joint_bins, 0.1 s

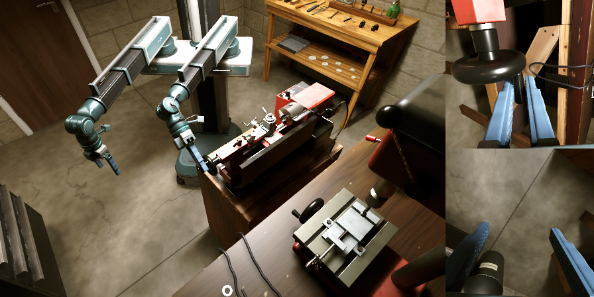R joints 5 138 158 0 -90 13, 745 -233 156, 0 0 -100, 31 95 0, 80. L joints -12 104 104 -50 -63 -21, 785 175 256, 58 57 -58, 42 41 81, 14. Torso joints 646. Camera 1275 336 942, -64 -12 -76, -12 99 -5

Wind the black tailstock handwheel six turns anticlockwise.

128 128 128 128 128 128 255 125 126 126 132 124 128 31 128
